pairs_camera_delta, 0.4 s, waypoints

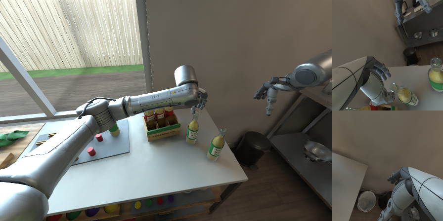R 437 -29 580, 0 76 65, 22 -63 75, 104, tips 9 -10 133, 25 112 135, 7 113 135, -11 113 131. L 158 -7 648, 0 76 65, -68 48 -55, 42, tips 14 -22 134, 26 -80 135, 7 -80 135, -11 -43 71. Base. Camera 1487, 0 -76 -65

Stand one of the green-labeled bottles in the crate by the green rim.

R: position x=+0 y=+0 z=+0 thumb thumb_x=+0 thumb_y=+0 thumb_z=+0 index index_x=+0 index_y=+0 index_z=+0 ring ring_x=+0 ring_y=+0 ring_z=+0 | L: position x=+0 y=+6 z=+5 rotation rx=-0.1 ry=+0.0 rz=-0.1 grip=-2 thumb thumb_x=+0 thumb_y=-2 thumb_z=+0 index index_x=+0 index_y=+1 index_z=+0 middle middle_x=+0 middle_y=+2 middle_z=+0 ring ring_x=+0 ring_y=+0 ring_z=-1 | base forward=+0 left=+0 turn_left=+0.0
